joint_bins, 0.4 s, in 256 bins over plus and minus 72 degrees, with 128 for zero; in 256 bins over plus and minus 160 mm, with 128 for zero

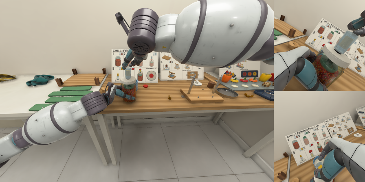R joints 143 22 -87 112 -124 77 -43, 737 190 233, 26 65 -71, 91 -41 -4, 17, tips 21 31 153, 23 85 155, 9 53 91. L joints 65 57 -32 134 17 -66 126, 738 201 46, 61 -64 -47, -72 -69 0, 89, tips 22 0 155, 29 -109 155, 6 -110 155. Torso joints 270. Camera 267 22 380, 82 21 -53, 25 -97 0

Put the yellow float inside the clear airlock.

132 129 131 131 133 131 128 66 128 122 128 128 133 128 128 128 128 127 128 128 128 128 128 128 160 127 128 128 129 128 128 128 128 128 130
